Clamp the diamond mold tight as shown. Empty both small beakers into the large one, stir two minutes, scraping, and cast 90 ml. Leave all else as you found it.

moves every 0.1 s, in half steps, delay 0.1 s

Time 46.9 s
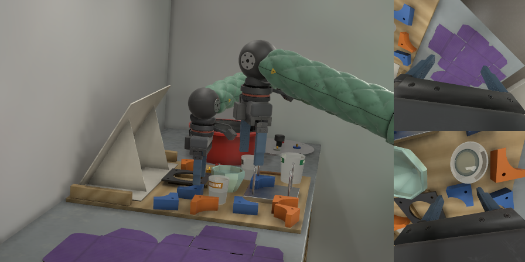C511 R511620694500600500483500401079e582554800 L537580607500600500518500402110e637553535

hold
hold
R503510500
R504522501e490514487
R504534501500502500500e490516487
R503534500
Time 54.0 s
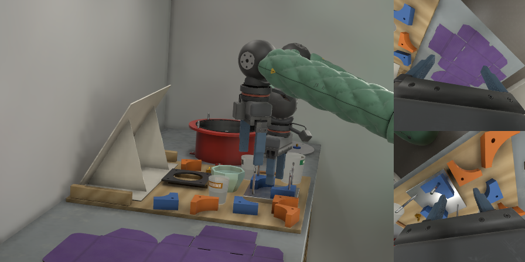C511 R560615683501600500450500413064e589540804 L536580607501600500518500402110e637553535

R425506443500540503500e465508418
R427508446499538501500e467512420
R443514458499530501500
R464520473499518501500
R487518490499508501500
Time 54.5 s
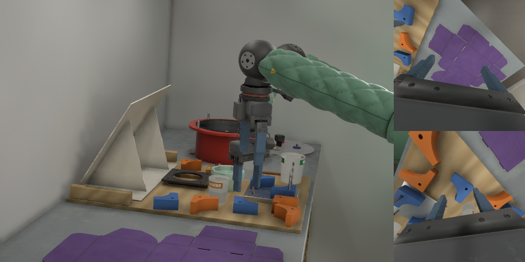C511 R541617668500600500424500435064e582540787 L537580607500600500518500402110e637553535

R497506500
hold
hold
hold
R501510501
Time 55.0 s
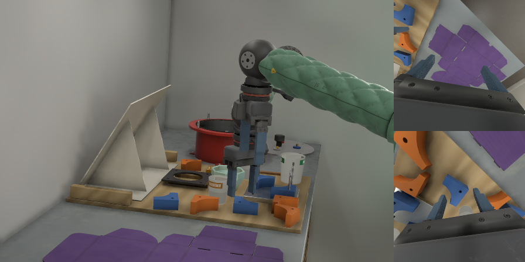C511 R539620667500600499422500437064e581542785 L537580607500600500518500402110e637552535

R500524503
R500534503
R501536504
R501532504501500501500 L503496503
R501522504501500501460
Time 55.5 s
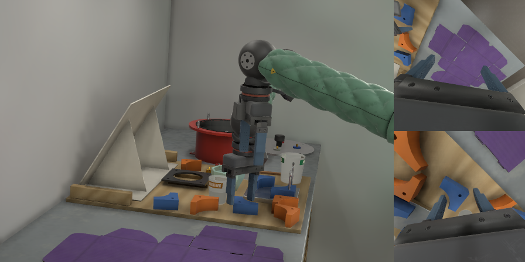C511 R539626667500600499422500437064e580545785 L537580607500600500518500402110e637553535

R501510501500500500460e491510486
R501504501500500500460
R501498501500500500460
R501498501500500500490
R500498503500500500490
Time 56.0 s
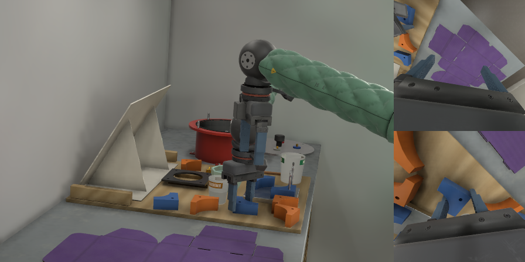C511 R539630667500600500422500437049e579545784 L537580607500600500518500402110e637552535

R500498503500500500490
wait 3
R503478503
R503456506
R507428513499502501500
R512412525499504501500e519472518
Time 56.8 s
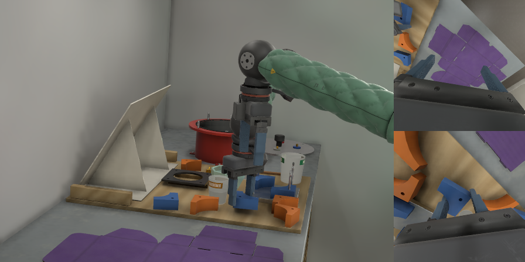C511 R539625668500600500422500437049e580544784 L537580607500600500518500402110e637552535

R520406545500506500500e526468534
R526414562500506500500e529474551
R532428579500508500500e533482566
R535440590500510500500e537488576
R535452590501510499500e539494575
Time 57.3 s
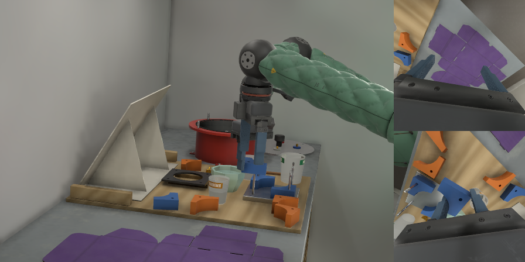C511 R545604682499600500419499442049e589535798 L537580607500600500518500402110e637552535

R532462582501508499500e533502566
R525492558500506500500e519512546
R514520534e503520525
R507530513e492520503
R503522503e489516494
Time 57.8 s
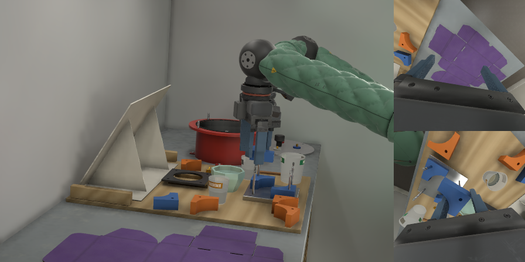C511 R550602697499600499416499446049e597535814 L537580607500600500519500402110e637552535

R503508500
hold
hold
hold
hold
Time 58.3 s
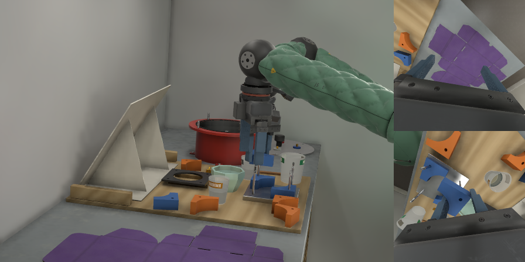C511 R550604697499600500416499446049e597536815 L537580607500600500518500402110e637553535

hold
R501498499
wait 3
R503506500500500497500
R503514500
R501522499
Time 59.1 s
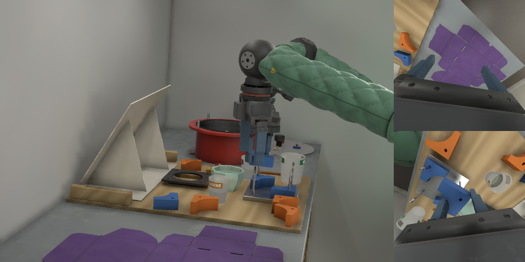C511 R550605697500600500416500446049e597536815 L537580607500600500518500402110e637553535

R501524499
R501532499
R501540499500498500500
R500548500e481522487
R501554499500500500500e481522487
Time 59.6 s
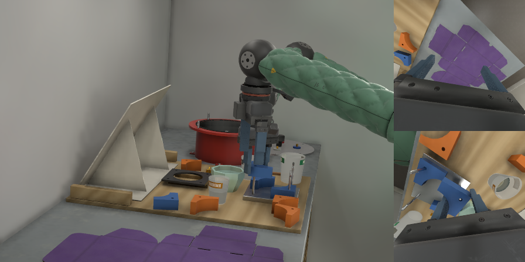C511 R550614697501600500416501446049e595540814 L537580607500600500518500402110e637553535

R501548499e481524487
R501544499e482528490
R501532499e484522490
R501520499e487514490
hold
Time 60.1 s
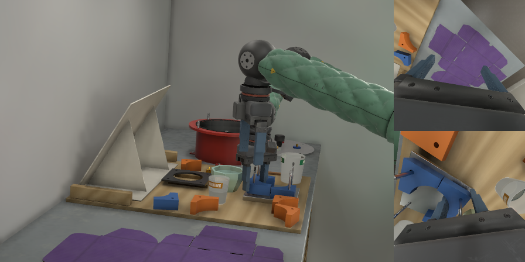C511 R550625697501600500416501446049e592544813 L537580607501600500518500402110e637553535

R501500499
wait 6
R503498500500500500520
hold
hold
hold
